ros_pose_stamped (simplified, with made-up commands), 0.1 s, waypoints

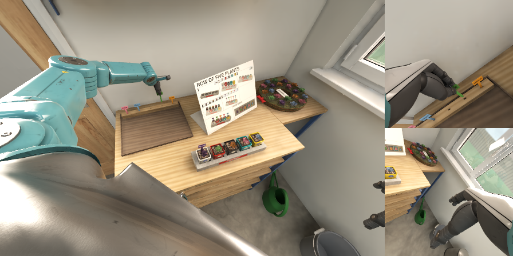R 370 -291 293, 0 0 -100, 95 -31 0, 96, tips 15 -12 123, 21 106 124, 4 106 125. L 558 565 140, 10 -7 -99, -63 -78 -1, 0, tips 16 -39 124, 22 -50 125, 5 -51 125. Base. Head 32 52. Camera 91 40 655, 53 33 -78, 53 -85 0
right_pose: {position: {x: 0.3697, y: -0.2910, z: 0.2930}, orientation: {x: 0.809, y: 0.588, z: 0.000, w: 0.001}}
right_gripper: {position: 0.0960}
right_thumb: {thumb_x: 0.0150, thumb_y: -0.0121, thumb_z: 0.1231}
right_index: {index_x: 0.0212, index_y: 0.1057, index_z: 0.1242}
right_middle: {middle_x: 0.0041, middle_y: 0.1063, middle_z: 0.1253}
left_pose: {position: {x: 0.5585, y: 0.5648, z: 0.1404}, orientation: {x: 0.941, y: -0.334, z: 0.059, w: 0.017}}
left_gripper: {position: 0.0000}
left_thumb: {thumb_x: 0.0156, thumb_y: -0.0389, thumb_z: 0.1240}
left_index: {index_x: 0.0220, index_y: -0.0500, index_z: 0.1252}
left_middle: {middle_x: 0.0049, middle_y: -0.0514, middle_z: 0.1253}
base: {forward: 0.0000, left: 0.0000, turn_left: 0.000}
head: {pan: 0.560, tilt: 0.902}

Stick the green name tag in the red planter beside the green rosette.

right_pose: {position: {x: 0.3695, y: -0.2910, z: 0.2932}, orientation: {x: 0.807, y: 0.590, z: -0.001, w: 0.001}}
right_thumb: {thumb_x: 0.0150, thumb_y: -0.0120, thumb_z: 0.1231}
right_index: {index_x: 0.0212, index_y: 0.1056, index_z: 0.1243}
left_pose: {position: {x: 0.5442, y: 0.5109, z: 0.1789}, orientation: {x: 0.941, y: -0.332, z: 0.056, w: 0.021}}
left_thumb: {thumb_x: 0.0163, thumb_y: -0.0530, thumb_z: 0.1184}
left_index: {index_x: 0.0203, index_y: -0.0415, index_z: 0.1206}
left_middle: {middle_x: 0.0049, middle_y: -0.0463, middle_z: 0.1229}
base: {forward: 0.0001, left: 0.0000, turn_left: -0.001}
head: {pan: 0.546, tilt: 0.901}
